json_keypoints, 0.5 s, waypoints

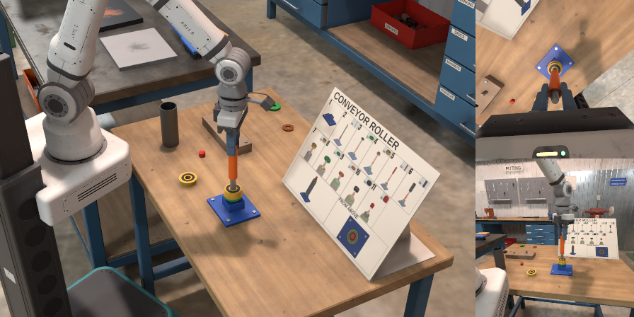R 253 -389 998, 0 0 -100, -90 -44 0, 22. Camera -757 -1294 1943, 61 54 -59, 66 -75 0
{"arm": {"points": [253.7, -389.0, 1117.7, 272.0, -379.2, 997.7, 234.5, -397.8, 997.8]}}

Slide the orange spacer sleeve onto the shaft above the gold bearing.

{"arm": {"points": [253.1, -388.4, 1081.1, 267.1, -380.9, 961.1, 238.3, -395.1, 961.1]}}
